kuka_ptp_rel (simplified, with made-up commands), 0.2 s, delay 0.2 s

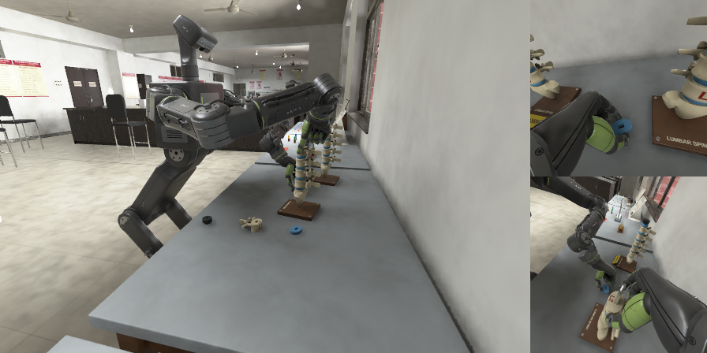R joints 80 37 -64 75 116 -90 -32, 484 -137 225, -36 8 -93, 18 98 1, 28, tips 15 17 124, 15 74 126, 7 45 63, -10 42 56, -22 42 51. L joints 67 27 -97 115 18 -77 128, 458 -6 35, 16 -44 -88, -94 -34 0, 16, tips 15 -25 124, 15 -66 125, 7 -44 69, -10 -40 61, -21 -40 55. Torso joints 383. Base. Camera 565 -941 391, -24 92 -31, 97 25 -1

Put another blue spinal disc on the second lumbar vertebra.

R: PTP_REL {A1 2.75, A2 -2.06, A3 0.23, A4 -5.08, A5 0.42, A6 -2.87, A7 -1.09}
R: GRIP(35.6)
R: SET_index({index_x 0.0, index_y 1.9, index_z -0.1})
R: SET_middle({middle_x 0.0, middle_y 0.0, middle_z 6.1})
R: SET_ring({ring_x 0.5, ring_y -0.5, ring_z 3.4})
R: SET_little({little_x -0.4, little_y -1.0, little_z 3.1})
L: PTP_REL {A1 6.21, A2 0.77, A3 3.83, A4 -0.34, A5 9.74, A6 3.14, A7 -8.06}
L: GRIP(1.1)
L: SET_ring({ring_x 0.0, ring_y -1.0, ring_z 0.4})
L: SET_little({little_x -0.1, little_y -1.0, little_z 0.6})
